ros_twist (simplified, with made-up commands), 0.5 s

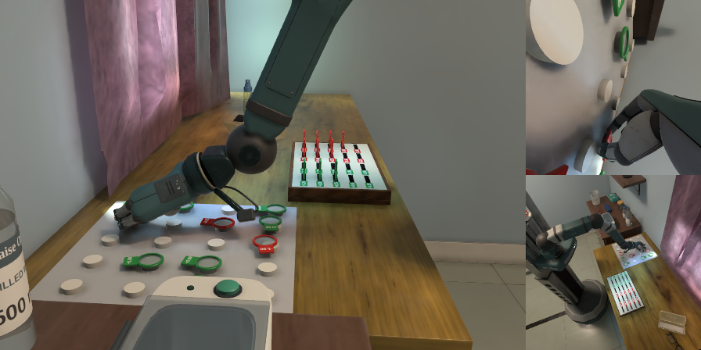R 676 354 18, 78 -15 -60, 21 98 2, 9, tips 15 29 125, 15 63 126, 6 44 74. Base. Camera 85 833 354, 54 -77 -33, -82 -58 0

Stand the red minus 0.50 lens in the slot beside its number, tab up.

twist: {linear: {x: 0.000, y: -0.001, z: 0.031}, angular: {x: 0.01, y: 0.00, z: -0.01}}
gripper: {position: 0.000}
thumb: {thumb_x: 0.001, thumb_y: 0.013, thumb_z: -0.004}
index: {index_x: 0.003, index_y: -0.010, index_z: -0.003}
middle: {middle_x: 0.000, middle_y: 0.000, middle_z: -0.008}
cmd_vel: {linear: {x: 0.000, y: 0.000}, angular: {z: 0.000}}
